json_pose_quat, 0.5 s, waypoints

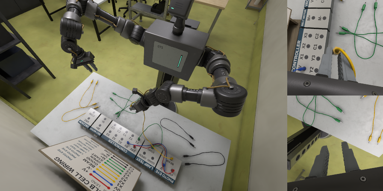R 408 -399 331, -18 21 -96, 50 -82 -28, 26. L 491 -69 241, 17 -57 -80, -95 11 -29, 13. Base. Camera 787 137 946, -49 -22 -84, -45 89 3
{"right": {"position": [0.408, -0.399, 0.331], "rotation": [0.128, -0.952, -0.271, 0.061], "gripper": 0.026}, "left": {"position": [0.491, -0.069, 0.241], "rotation": [0.120, 0.598, -0.736, 0.292], "gripper": 0.013}, "base": [0.000, 0.000, 0.000]}

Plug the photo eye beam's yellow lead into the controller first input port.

{"right": {"position": [0.409, -0.398, 0.331]}, "left": {"position": [0.632, -0.060, 0.144], "rotation": [0.157, 0.809, -0.504, 0.258], "gripper": 0.000}}
